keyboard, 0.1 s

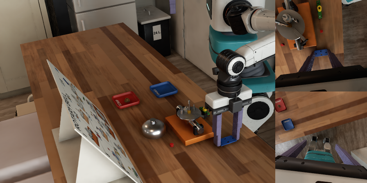R 112 450 1504, 0 100 0, 7 0 100, 128. L 213 686 859, 0 100 0, 93 0 36, 56. Base. Camera 1616, -5 50 87, 100 9 0

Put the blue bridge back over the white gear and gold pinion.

L> a1 r16 w1 x9
